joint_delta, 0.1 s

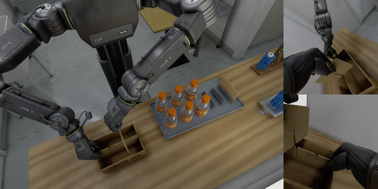R joints 85 61 -114 110 33 -34 94, 531 -212 960, 7 34 -94, 100 -8 4, 0, tips 13 33 104, 14 45 105, 6 37 55, -8 36 49, -18 34 45. L joints 104 12 -118 95 93 -24 -4, 500 -107 1056, 21 -4 -98, -10 99 -6, 0, tips 13 -34 105, 14 -45 106, 5 -37 55, -8 -35 50, -18 -34 45. Torso joints 818. Base. Camera 766 -58 1610, -55 13 -83, 35 93 -9

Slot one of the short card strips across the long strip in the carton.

Rt501506498i501492497m500500500r500500500l500500500 L487500504492507499467501t501492497i501508497m500500500r500500500l500500500 B500500500
